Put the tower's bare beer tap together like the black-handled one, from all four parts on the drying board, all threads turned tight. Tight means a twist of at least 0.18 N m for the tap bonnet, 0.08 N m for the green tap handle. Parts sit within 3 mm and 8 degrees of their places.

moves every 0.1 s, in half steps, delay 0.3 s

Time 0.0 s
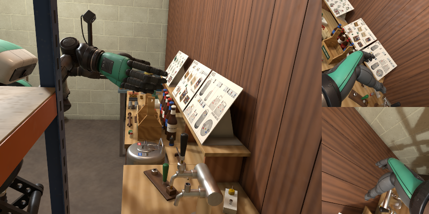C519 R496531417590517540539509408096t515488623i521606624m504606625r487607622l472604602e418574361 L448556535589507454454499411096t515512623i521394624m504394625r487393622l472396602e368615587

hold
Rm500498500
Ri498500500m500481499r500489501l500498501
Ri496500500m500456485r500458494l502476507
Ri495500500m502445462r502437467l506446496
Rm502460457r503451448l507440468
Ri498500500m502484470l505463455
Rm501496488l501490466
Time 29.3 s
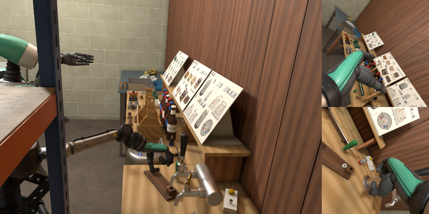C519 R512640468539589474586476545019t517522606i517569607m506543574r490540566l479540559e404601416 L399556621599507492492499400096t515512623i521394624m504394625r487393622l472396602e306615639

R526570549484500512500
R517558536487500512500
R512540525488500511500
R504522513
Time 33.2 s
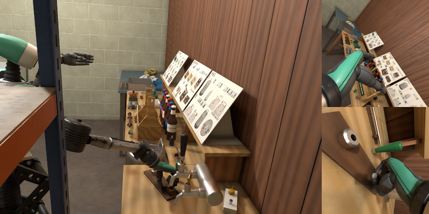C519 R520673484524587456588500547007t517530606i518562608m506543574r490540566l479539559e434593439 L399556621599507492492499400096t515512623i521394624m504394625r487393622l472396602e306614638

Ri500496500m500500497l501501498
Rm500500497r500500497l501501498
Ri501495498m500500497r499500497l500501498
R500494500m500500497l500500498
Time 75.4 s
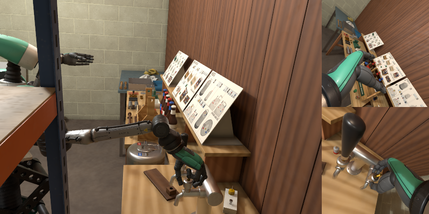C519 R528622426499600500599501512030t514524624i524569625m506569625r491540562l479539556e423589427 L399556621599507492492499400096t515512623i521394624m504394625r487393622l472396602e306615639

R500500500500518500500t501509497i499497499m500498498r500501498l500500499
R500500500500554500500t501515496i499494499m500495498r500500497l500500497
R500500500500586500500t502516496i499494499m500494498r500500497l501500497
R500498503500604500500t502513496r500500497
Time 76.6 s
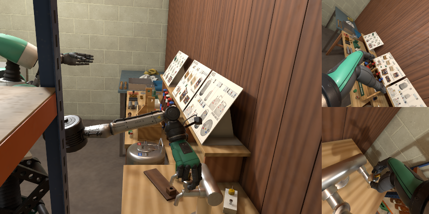C519 R528622426501600501549500413023t513527624i524565625m506566625r490540559l479540554e433590437 L399556621599507492492499400096t515512623i521394624m504394625r487393622l472396602e306614638

R500498500499488501500t501498500i500502500m500501500
R499500499501450501500t500497500i500502500m500501500
R499500499501412501500i500502500
R496500498500392500500m500501499
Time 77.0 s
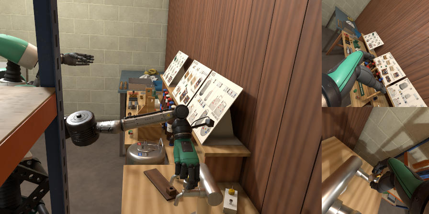C519 R529622426501600500520500402027t513526624i524567625m507568625r490540560l478540555e440589447 L399556621599507492492499400096t515512623i521394624m504394625r487393622l472396602e306615639

R496498498501386499500t501499500m500501500r500500502l500500502
R499498499503386500500i500501500
R499498499503388500500t502500500r500500502l500500503
R500498497501392499500r500500502
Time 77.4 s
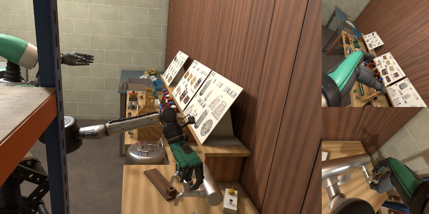C519 R529622426500600500573500432031t513523624i524569625m507570625r490540560l478540555e429590433 L399556621599507492492499400096t515512623i521394624m504394625r487393622l472396602e306615639

R500498497501398499500t501501500m500499500r500500504l501499503
R501498499501426499500t501504500i500496500m500495500
R501498499501462499500
R500498500501492499500t500504500i500496500m500495500
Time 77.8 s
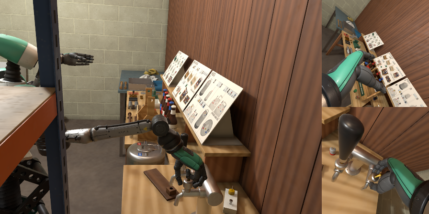C519 R528622426499600499600501504032t515523624i524570625m507570625r490540563l478540558e422588426 L399556621599507492492499400096t515512623i521394624m504394625r487393622l472396602e306615639

R500498500501508499500t500501500i500501500m500499500
R499500499500540500500t500507499i500499500m500497499r500500499l500501499
R500500500500574500500t501513497i499496499m499495498r500500497l501500497
R500500503500598500500t502515496i499494498m499493497l501500497e488504487
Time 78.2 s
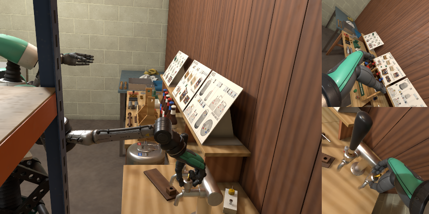C519 R528622426500600500596500528026t515525624i524566625m507566626r490540566l479539560e425589429 L399556621599507492492499400096t515512623i521394624m504394625r487393622l472396602e306615639

R501498504500608500500i499494498r500500497l501500497
R503498503499612499500t503514496i499492498m500492497r500500497l501500497
R503498503499612499500r500500497
R503498503499612499500r500500497l500500498
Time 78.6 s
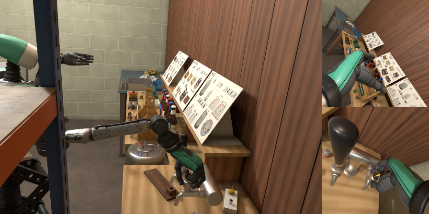C519 R528622426500600501597500474022t514528624i524566625m506565625r490540563l479539557e422588426 L399556621599507492492499400096t515512623i521394624m504394625r487393622l472396602e306615639

R504496504499614501500i499494499l500500498e580498600
R501496504499588501500t502507498i500497499m500497499r500500499l500500499
R501496504497548500500t501500500i500501500m500501500r500500501l500500501
R500498503t501499500i500501500
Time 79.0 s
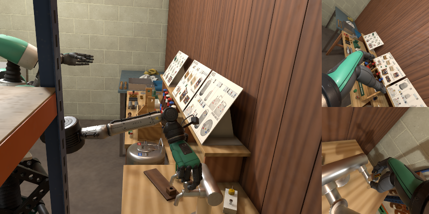C519 R528622426501600501548501412022t513527624i523565625m506564625r491540560l479539554e431590435 L399556621599507492492499400096t515512623i521394624m504394625r487393622l472396602e306615639

R500498503499504501500t501498500i500502500m500501499
Rt500498500i500502500m500501499r500500501
Rt500498500i500502500
Rt500499500
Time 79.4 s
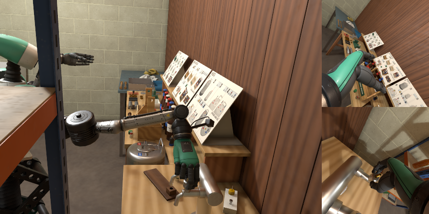C519 R529622426501600501518500402026t514526624i524567625m506567625r491540560l479539555e440589447 L399556621599507492492499400096t515512623i521394624m504394625r487393622l472396602e306615639

R499498501501498501500
R499498499501494501500i500499500
R499500499500466500500
R500500500500424500500
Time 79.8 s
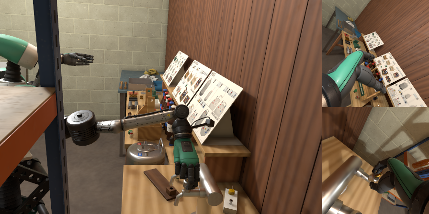C519 R529622427500600500517500402029t514524624i524569625m506569625r491539561l479539555e440589448 L399556621599507492492499400096t515512623i521394624m504394625r487393622l472396602e306615639

R497500497500396500500m500498500
R497498497503388500500
R499498499503388500500i500501500m500501500l501500501
R500498500503388500500m500502500r500500502l500500502
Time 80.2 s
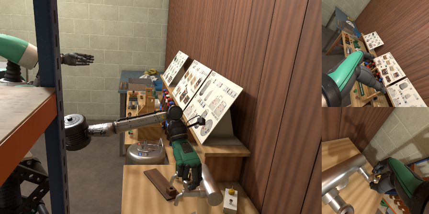C519 R529622427500600500552500414029t514524624i524568625m506569625r491539561l479539555e435590439 L399556621599507492492499400096t515512623i521394624m504394625r487393622l472396602e306615639

R499498499501390499500m500502500l500500502
R499498496501394499500t501499500i500501500l500500502
R500498497503414497500t501504501i500496501m501496501r499501504l500500503
R503498500503450497500
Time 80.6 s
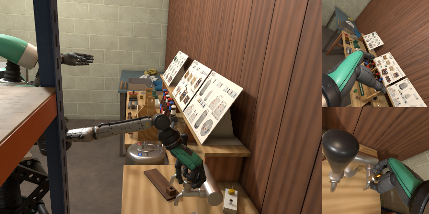C519 R528622427499600500598501478029t514524624i524568625m506569625r491539562l479539556e423589427 L399556621599507492492499400096t515512623i521394624m504394625r487393622l472396602e306615639

R501498499501482499500i500496500m500495500
R500500500500500500500t501503499m500499499
R499500499500524500500t501510497i499496498m500497498r500500498l500500499
R499500499500562500500t501516496i499494498m500495498r500500497l501500497
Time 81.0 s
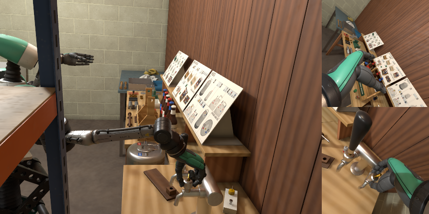C519 R529622426500600500596500529025t515526625i524566626m507566626r490540566l479539559e425589429 L399556621599507492492499400096t515512623i521394624m504394625r487393622l472396602e306615639

R500500500500590500500t501516496i499493498m499494498r500500497
R500498503500604500500i499492498m499493498r500500497l501501497
R501498501500610500500t502515496r500500497
R503498503499614499500i498491498r500500497l500500498
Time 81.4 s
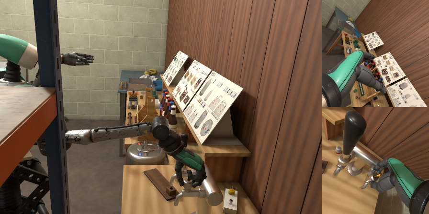C519 R528622426500600500600500500023t515528624i524565625m507566625r490540564l479539558e423588427 L399556621599507492492499400096t515512623i521394624m504394625r487393622l472396602e306615639

R503498503499614499500r500500497l500500498
R501498501497614500500e575508585
R501498501499600501500t502510498i499495499m500496499
R500496503499564501500t501503500i500499500m500499500r500500501l500500501
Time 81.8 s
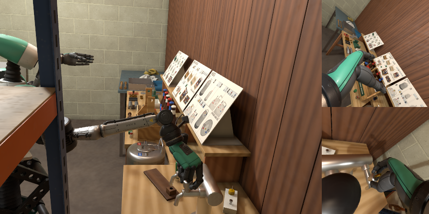C519 R528622426501600501570500429022t514528624i524565625m506565625r490540561l479540555e426589430 L399556621599507492492499400096t515512623i521394624m504394625r487393622l472396602e306615639

R498498504499526501500t501500500i500501500m500501500
R499498501499504501500t501499500i500502500m500501500
R499498501501482501500t501498499i500502499m500501499
R500500500501442501500t501498500i500502500m500502500
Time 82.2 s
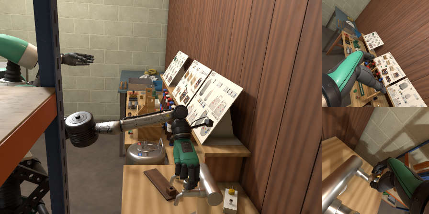C519 R529622426501600500519500402024t512527625i524565626m506566626r490540560l478540554e439590446 L399556621599507492492499400096t515512623i521394624m504394625r487393622l472396602e306614639

R499502499501406501500t500497500i500503500m500503500
R496500498500390500500m500503499
R496498498503386500500t500499500i500502500m500501500r500500502l500500502
R499498499503386500500t501499500l501499503
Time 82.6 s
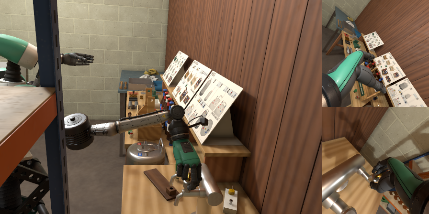C519 R529622426500600500544500410029t514525624i524568626m506569626r490540560l478540555e436590442 L399556621599507492492499400096t515512623i521394624m504394625r487393622l472396602e306615639

R500498500503388500500t501500500m501499500r500500502l501499504
R500498497501394499500t501500500r500500502
R500498497503402497500t501503500i500496500m500497500r500500504l500500502
R501498499503434497500t501505500i500494500m500495500
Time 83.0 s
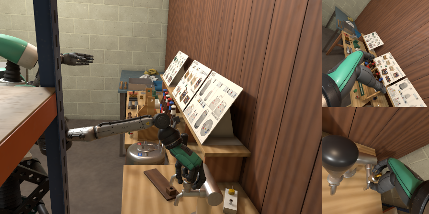C519 R528622426499600500596501471032t514523624i524570626m506571626r490540562l479539557e423588427 L399556621599507492492499400096t515512623i521394624m504394625r487393622l472396602e306615638

R503498500503470497500i500494500m500495500
R500498500501494499500t501500500i500499500m500499500
R499498499500512500500t500506499i499497499m500499499r500500499
R499500499500546500500t501512497i499495498m500496498r500500497l501500497
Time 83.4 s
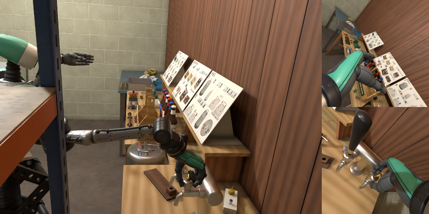C519 R529622426500600500596500528026t515525624i524566626m506567625r490540566l479539559e425589429 L399556621599507492492499400096t515512623i521394624m504394625r487393622l472396602e306615639

R500500500500580500500t501514496i499493498m500494498e478502479
R499498501500602500500t501511497i499495498m500496498r500500497
R501498501500610500500t501511497i499493498m500495498r500500497l501500497
R503498503500612500500t502512497r500500497
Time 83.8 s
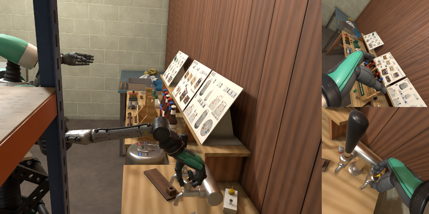C519 R528622426500600500599500515024t515526624i524565625m506566625r490540565l479539559e423588427 L399556621599507492492499400096t515512623i521394624m504394625r487393622l472396602e306615639

R503498503499612499500t502514496i499492498m500494498r500500497
R501498501497614500500t503514496i499493498r500500497l500500498e570506574
R501496501499612501500t503512497i499495499m500495499
R501496504499580501500t501505499i499498499m500498499r500501500l500500499
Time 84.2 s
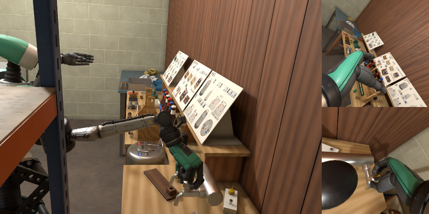C519 R528622426500600501576500435023t514527624i524565625m506566624r490540561l479539555e425589429 L399556621599507492492499400096t515512623i521394624m504394625r487393622l472396602e306615639

R498500504499540501500t501500500i500501500m500501500r500500502l500500501
Rt501499500i500502500
Rt501498500i500502500m500501500
Rt500498500i500502500m500502500
